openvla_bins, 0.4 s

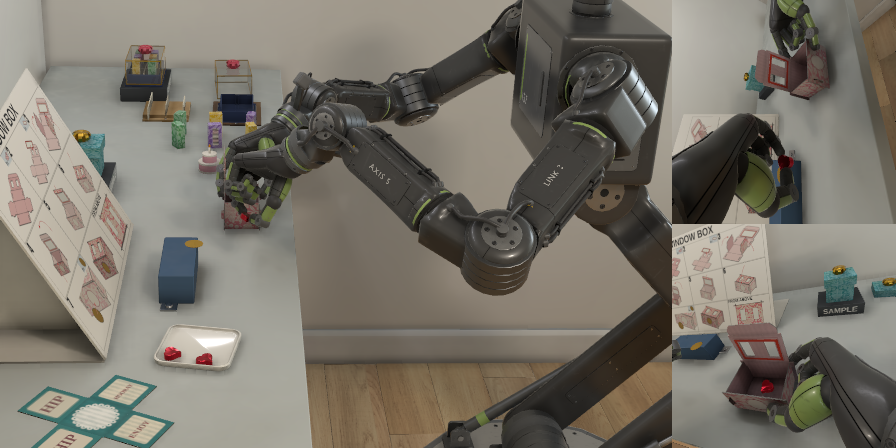R -150 -56 1879, -4 90 -44, -100 -5 -1, 31, tips 15 20 124, 15 89 125, 6 45 63, -10 43 56, -22 42 51. L -139 -4 1676, -46 88 13, 58 41 -70, 8, tips 17 -30 106, 18 -62 107, 7 -43 68, -10 -41 60, -21 -41 54. Base. Camera 1576, 4 -91 -41

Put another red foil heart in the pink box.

128 128 128 128 128 128 44 128 128 128 128 128 128 128 128 128 128 128 128 128 128 128 129 108 175 114 171 159 16 128 128 128 128 128 128 128 128 128 128 128 128 128 128 128 128 128 128
